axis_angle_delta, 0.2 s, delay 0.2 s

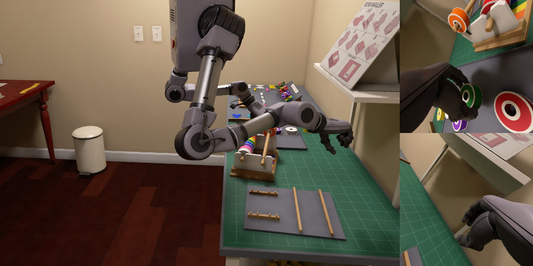R 409 -309 217, 42 0 -91, 88 25 41, 30, tips 15 24 124, 22 69 125, 5 69 126, -11 40 66, -27 38 59. L 366 275 63, 32 18 -93, -51 86 0, 52, tips 15 -12 124, 23 -79 125, 5 -79 125, -11 -40 61, -27 -38 55. Base. Camera -200 -1217 670, 16 91 -38, 99 -17 0

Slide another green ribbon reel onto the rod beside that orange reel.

right position: 0.0 -0.1 0.0; thumb: 0.0 0.0 0.1; index: 0.0 0.0 0.0; ring: 0.0 0.0 -0.1; little: 0.0 0.0 0.0
left position: 0.0 -4.3 4.4; rotation: -0.81 0.55 0.21 15.3; gripper: 3.7; thumb: 0.1 -1.5 -0.2; index: -0.1 0.8 -0.1; middle: 0.0 0.7 -0.2; ring: 0.0 -0.1 -0.4; little: 0.0 -0.1 -0.3
base: 0.0 0.0 0.0
